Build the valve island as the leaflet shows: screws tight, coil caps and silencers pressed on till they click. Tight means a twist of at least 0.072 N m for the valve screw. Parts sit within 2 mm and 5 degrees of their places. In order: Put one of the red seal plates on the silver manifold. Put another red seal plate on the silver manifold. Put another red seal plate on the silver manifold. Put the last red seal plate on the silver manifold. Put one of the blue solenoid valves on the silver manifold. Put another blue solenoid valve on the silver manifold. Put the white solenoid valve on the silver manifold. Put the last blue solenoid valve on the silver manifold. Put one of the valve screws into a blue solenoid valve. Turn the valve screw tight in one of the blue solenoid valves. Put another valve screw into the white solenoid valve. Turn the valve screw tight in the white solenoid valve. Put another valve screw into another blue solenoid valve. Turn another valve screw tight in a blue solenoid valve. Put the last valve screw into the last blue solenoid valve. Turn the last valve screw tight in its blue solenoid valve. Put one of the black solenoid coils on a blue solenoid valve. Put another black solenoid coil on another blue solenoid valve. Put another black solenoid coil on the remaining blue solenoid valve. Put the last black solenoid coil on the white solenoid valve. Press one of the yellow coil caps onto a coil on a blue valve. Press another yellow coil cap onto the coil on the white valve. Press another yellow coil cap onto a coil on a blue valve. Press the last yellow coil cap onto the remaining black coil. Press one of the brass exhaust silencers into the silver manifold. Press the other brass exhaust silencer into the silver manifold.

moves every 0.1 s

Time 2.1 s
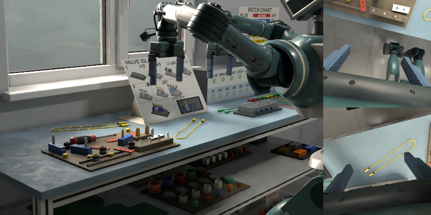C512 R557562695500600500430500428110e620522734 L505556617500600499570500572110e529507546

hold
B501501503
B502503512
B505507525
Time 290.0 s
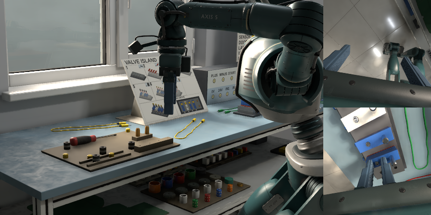C512 R627599801501600501441500581017e636542726 L507556519501600500508500600110e570506480

R500500500500451499483
R500500500500491500500e500503499
R500500500500535500500
R500500501501554500500
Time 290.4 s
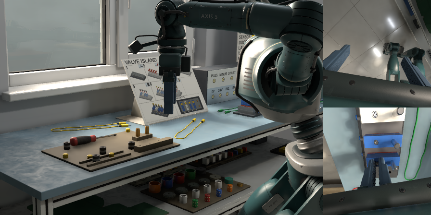C512 R627599801501600501423501564008e636542726 L507556519501600500508500600110e570506480

R500500500501557500500
R500500500500557501500e500503499
R500500500500557500500
R500500500500557500500
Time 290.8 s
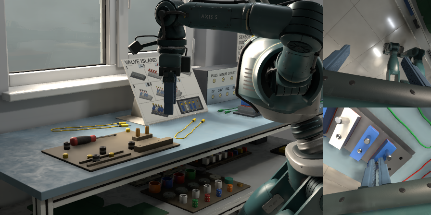C512 R626599801502600501499499600007e636542726 L507556519501600500508500600110e570506480

R500500500501557500500
R500500500501557500500e501502499
R500500499500556500500
R500500499500557501500
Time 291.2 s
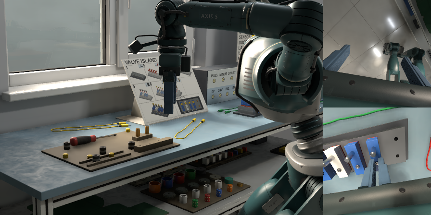C512 R627599801502600501576498565007e636542726 L507556519501600500508500600110e570506480

R500500499500557500500
R500500499500557500500e500501500
R500500499500557500500
R500500499500556500500
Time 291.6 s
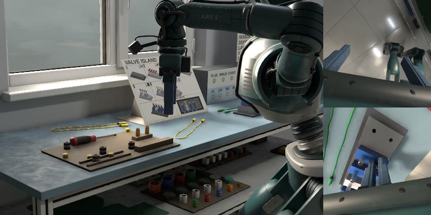C512 R627599801502600501600498494007e636542726 L507557519501600500508500600110e570507480

R499500499500556500500e501502499 Le500500499
R499500499500557500500
R499500499500557501500
R499500499501557501500e502500499
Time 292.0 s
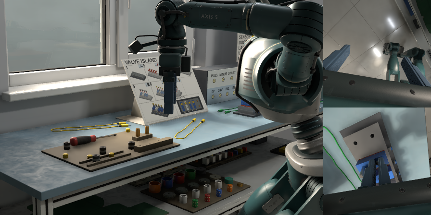C512 R627599801502600501551500414007e636542726 L507556519501600500508500600110e570507480

R499500499501557500500
R499500499500557501500e500503500
R499500500500556501500
R499500500500557501500
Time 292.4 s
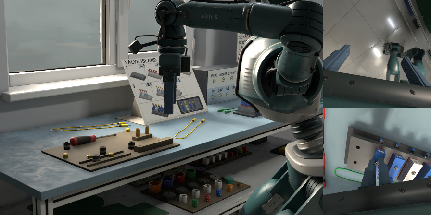C512 R627599801502600501476501403007e636542726 L507556519501600500508500600110e570507480

R499500500500552500500
R499500500500532500500
R499500500500512500500
hold
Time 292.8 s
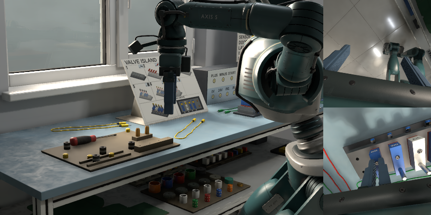C512 R627599801502600501424502435007e636541726 L507556519501600500508500600110e570507479

hold
R499500500500476500510e501504498
R499500500500453500500
R501500500500447500500
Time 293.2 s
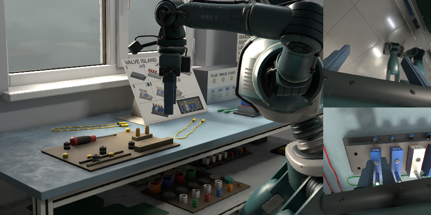C512 R626599801502600501443502418017e636542726 L507557519501600500508500600110e570507480

R501500500500446500500
R500500500499447500500e499502499
R500500500499447500500
R500500500500446500500
